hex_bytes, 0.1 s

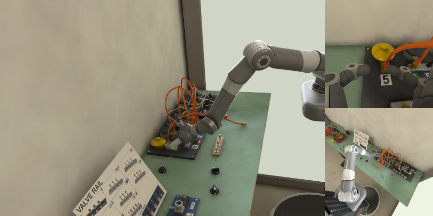R -74 947 1450, -76 52 39, 45 -2 89, 38, tips 0 -32 158, 30 126 156, 0 29 161, -30 119 162. Base. Camera 1019, -6 46 89, 99 12 0

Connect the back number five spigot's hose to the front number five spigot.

80177675F82F8047E8BE8800800800800800800800800800800800800800800800
